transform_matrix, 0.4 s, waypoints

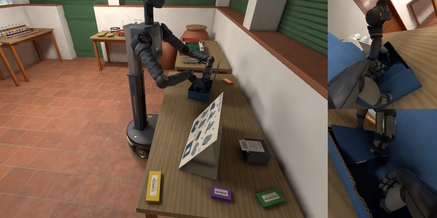R 498 -24 17, -1 0 -100, 89 46 -1, 24, tips 14 26 125, 21 64 125, 4 65 125, -13 65 121, -28 68 109. L 512 114 66, -1 -31 -95, 3 95 -31, 54, tips 15 -12 124, 21 -82 125, 4 -81 125, -12 -82 122, -28 -83 109. Base. Camera 666 -1380 780, -28 77 -57, 94 34 0
right matrix: -0.461 0.887 -0.008 0.498 0.887 0.461 0.002 -0.024 0.005 -0.006 -1.000 0.017; gripper: 0.024; thumb: 0.014 0.026 0.125; index: 0.021 0.064 0.125; middle: 0.004 0.065 0.125; ring: -0.013 0.065 0.121; little: -0.028 0.068 0.109
left matrix: -1.000 0.027 -0.012 0.512 0.030 0.949 -0.314 0.114 0.003 -0.314 -0.949 0.066; gripper: 0.054; thumb: 0.015 -0.012 0.124; index: 0.021 -0.082 0.125; middle: 0.004 -0.081 0.125; ring: -0.012 -0.082 0.122; little: -0.028 -0.083 0.109
base: 0.000 0.000 0.000

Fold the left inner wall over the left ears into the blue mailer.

right matrix: -0.462 0.887 -0.006 0.498 0.887 0.462 0.000 -0.026 0.003 -0.006 -1.000 0.006; gripper: 0.009; thumb: 0.016 0.032 0.124; index: 0.021 0.063 0.125; middle: 0.003 0.065 0.125
left matrix: -1.000 0.028 -0.008 0.514 0.029 0.992 -0.122 0.112 0.004 -0.122 -0.993 0.054; gripper: 0.032; thumb: 0.015 -0.020 0.124; index: 0.021 -0.078 0.125; middle: 0.004 -0.079 0.125; ring: -0.012 -0.076 0.122; little: -0.028 -0.078 0.109
